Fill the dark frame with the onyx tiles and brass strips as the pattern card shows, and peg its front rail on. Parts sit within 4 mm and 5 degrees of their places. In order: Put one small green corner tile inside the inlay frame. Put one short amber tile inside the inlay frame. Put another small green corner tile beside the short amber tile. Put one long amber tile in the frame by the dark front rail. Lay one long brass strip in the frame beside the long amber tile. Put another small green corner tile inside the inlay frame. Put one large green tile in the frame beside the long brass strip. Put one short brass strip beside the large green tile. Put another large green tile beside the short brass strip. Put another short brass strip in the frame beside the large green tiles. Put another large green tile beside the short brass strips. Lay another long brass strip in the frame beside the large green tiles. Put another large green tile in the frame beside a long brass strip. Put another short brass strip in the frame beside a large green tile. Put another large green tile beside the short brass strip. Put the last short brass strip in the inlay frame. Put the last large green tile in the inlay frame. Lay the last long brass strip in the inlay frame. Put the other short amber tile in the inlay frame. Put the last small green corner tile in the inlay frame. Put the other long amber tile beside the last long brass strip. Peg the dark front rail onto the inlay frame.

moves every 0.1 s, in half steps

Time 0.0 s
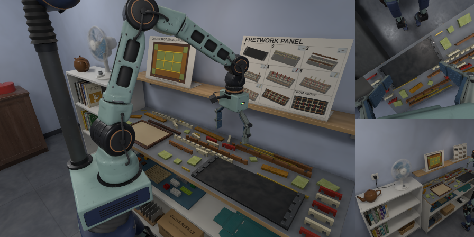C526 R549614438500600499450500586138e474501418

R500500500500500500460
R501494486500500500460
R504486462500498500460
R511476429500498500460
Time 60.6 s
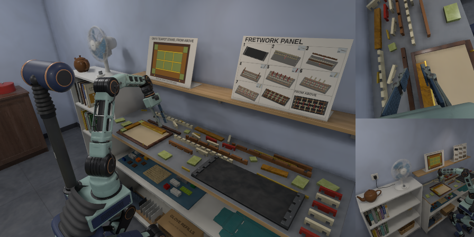C526 R471659564538590481438510423040e414576496

R583500487481496463500
R583498487481496463500
R586502488479496465500
R586506489478496467500
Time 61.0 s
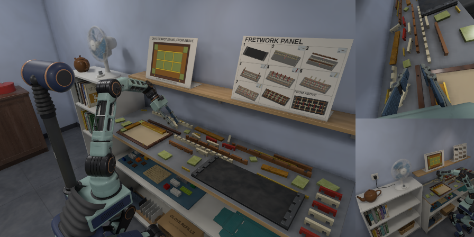C526 R490659561561573470443514419040e414581504

R577512496483498472500
R569516500486500479500
R552516505488502489500
R536514503491502494500
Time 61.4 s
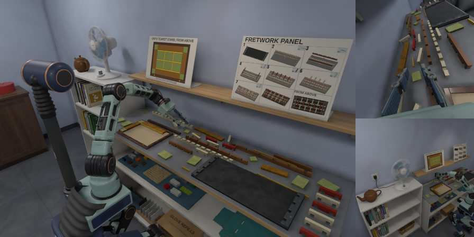C526 R505662560571559462445512417040e417589513

R518508502
hold
hold
R500500500500500500500
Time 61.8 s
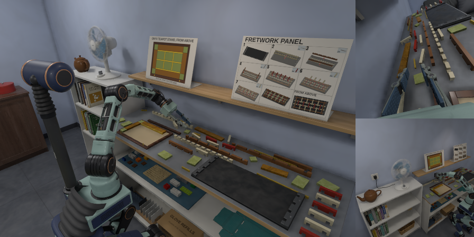C526 R507663561571558460445512417040e418591515

hold
R500502502500500502500
R497516505492496507500
R494532507487494512500
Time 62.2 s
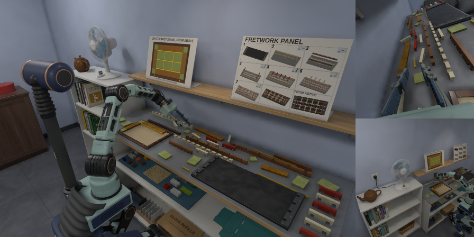C526 R507664561571559460445509417040e418592516

R497536505487496512500
R500528502492498507500
R500520502497498504500
R500512502
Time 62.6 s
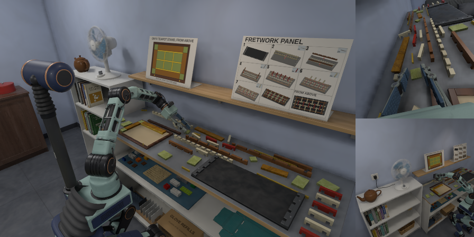C526 R506670562568560458447500415040e420595519

R502506500500500500500
hold
hold
R500500500500500500482
